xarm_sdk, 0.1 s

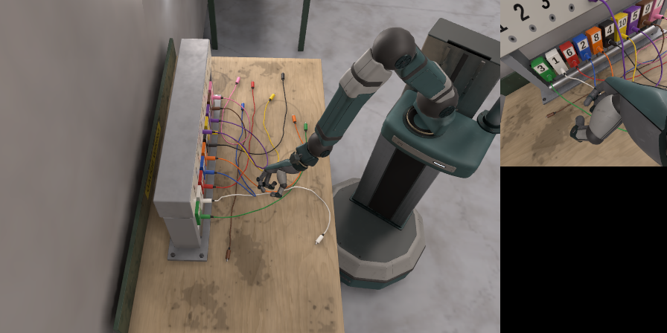R 521 -282 157, 79 18 -59, -9 -91 -40, 14, tips 17 27 106, 17 68 108, 6 43 74. Base. Camera 1077 61 1340, -43 -32 -84, -59 80 0
arm.set_servo_cartesian([521.5, -282.3, 156.7, -145.5, -44.7, -31.5])
arm.set_gripper_position(126)
arm.move_thumb(17.4, 26.6, 106.4)
arm.move_index(17.3, 68.1, 107.6)
arm.move_middle(5.7, 43.5, 74.2)
base.move(0.0, 0.0, 0.0)

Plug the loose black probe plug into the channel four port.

arm.set_servo_cartesian([470.2, -304.0, 150.3, -156.4, -43.5, -21.4])
arm.set_gripper_position(121)
arm.move_thumb(17.2, 26.9, 106.7)
arm.move_index(17.0, 67.3, 107.4)
arm.move_middle(5.6, 43.9, 74.3)
